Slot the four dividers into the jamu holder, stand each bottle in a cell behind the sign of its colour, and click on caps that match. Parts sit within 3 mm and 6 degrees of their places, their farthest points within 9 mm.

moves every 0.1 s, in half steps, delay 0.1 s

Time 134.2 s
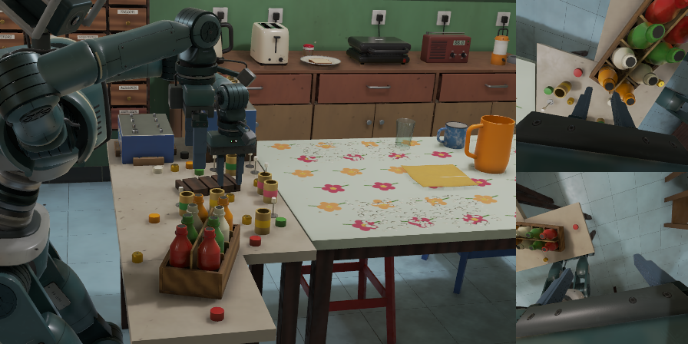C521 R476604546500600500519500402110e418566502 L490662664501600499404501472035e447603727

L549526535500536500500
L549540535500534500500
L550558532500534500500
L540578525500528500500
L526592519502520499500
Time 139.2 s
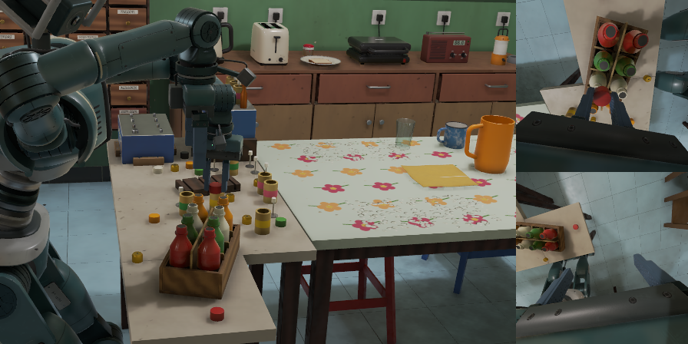C521 R476604546500600500519500402110e418566502 L480657638500600500401500513029e455601711

L436500415
L448514430
L462526447
L478532471
L493530490
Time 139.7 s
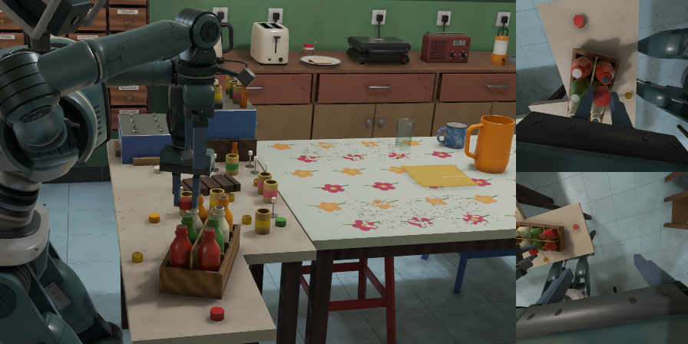C521 R476604546500600500519500402110e418566502 L465661619500600500401500513029e460603694

L499518498
hold
hold
hold
L498510496
L496520491
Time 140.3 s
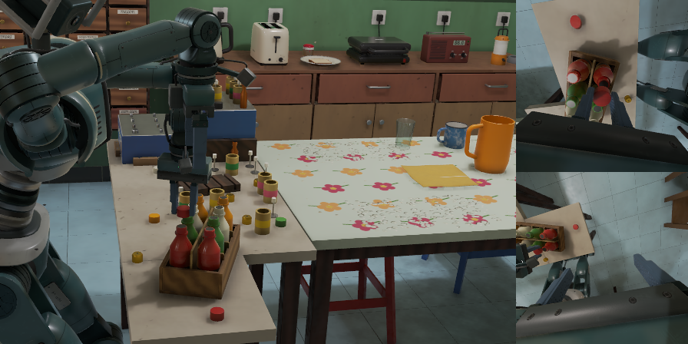C521 R476604546500600500519500402110e418566502 L465664619500600500401500513029e460605694

L496522491
L499522494499500498500
L498522496
L499520498
L500518500
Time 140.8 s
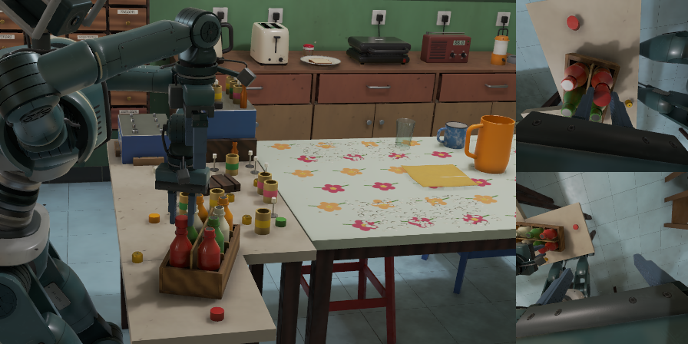C521 R476604546500600500519500402110e418566502 L464669617500600500401500513029e460607692

L500518500
L500512500
hold
hold
L500510500
L500516500
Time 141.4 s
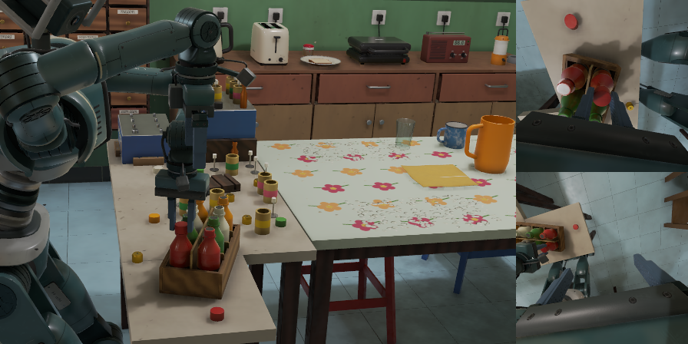C521 R476604546500600500519500402110e418566502 L464672617500600500401500513029e460609692

L500522500
L501526502
hold
L501524502
L501514502
L501504502
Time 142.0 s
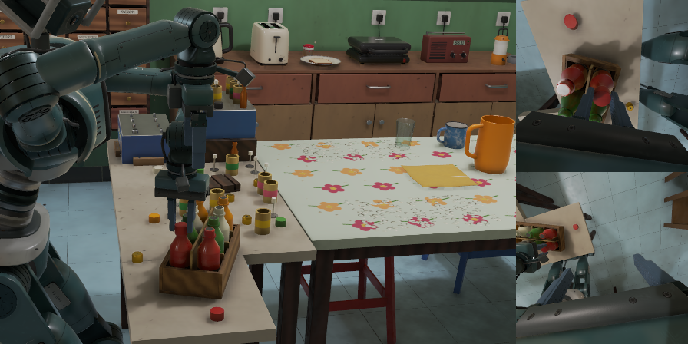C521 R475604546500600500519500402110e418566502 L464673617500600500401500513029e460609692

L501502502
hold
L500502500
hold
L500502500500500500512
hold
